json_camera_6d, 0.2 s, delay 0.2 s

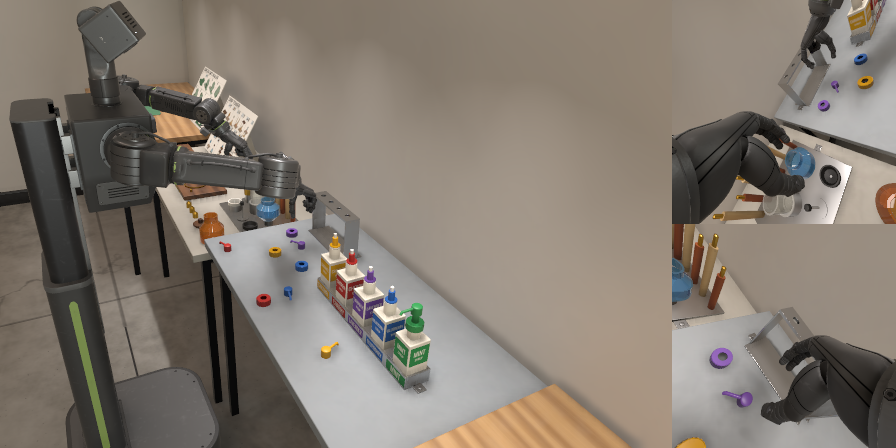R -109 -38 1605, -3 90 44, 70 -30 65, 54, tips 13 6 104, 20 73 105, 6 72 105, -8 34 55, -18 33 50. L -335 -204 1745, -4 89 45, -100 -5 1, 45, tips 12 -11 104, 20 -68 105, 5 -68 106, -8 -34 55, -18 -33 50. Base. Camera 829, 4 -89 -45
{"right": {"position": [-0.109, -0.038, 1.605], "rotation": [-0.716, -0.331, 0.615, 0.697, -0.298, 0.652], "gripper": 0.054, "thumb": [0.013, 0.006, 0.104], "index": [0.020, 0.073, 0.105], "middle": [0.006, 0.072, 0.105], "ring": [-0.008, 0.034, 0.055], "little": [-0.018, 0.033, 0.050]}, "left": {"position": [-0.335, -0.204, 1.745], "rotation": [-0.028, 0.452, -0.891, -0.999, -0.049, 0.007], "gripper": 0.045, "thumb": [0.012, -0.011, 0.104], "index": [0.020, -0.068, 0.105], "middle": [0.005, -0.068, 0.106], "ring": [-0.008, -0.034, 0.055], "little": [-0.018, -0.033, 0.050]}, "base": [0.000, 0.000, 0.000]}

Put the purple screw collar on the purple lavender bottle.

{"right": {"position": [-0.146, -0.022, 1.699], "rotation": [-0.740, -0.328, 0.587, 0.672, -0.311, 0.672], "gripper": 0.054, "thumb": [0.013, 0.006, 0.104], "index": [0.020, 0.073, 0.105], "middle": [0.006, 0.072, 0.105], "ring": [-0.008, 0.034, 0.055], "little": [-0.018, 0.033, 0.049]}, "left": {"position": [-0.336, -0.203, 1.745], "rotation": [-0.028, 0.452, -0.891, -0.999, -0.049, 0.007], "gripper": 0.045, "thumb": [0.012, -0.010, 0.104], "index": [0.020, -0.068, 0.105], "middle": [0.005, -0.068, 0.106], "ring": [-0.008, -0.034, 0.055], "little": [-0.018, -0.033, 0.050]}, "base": [0.000, 0.000, 0.000]}
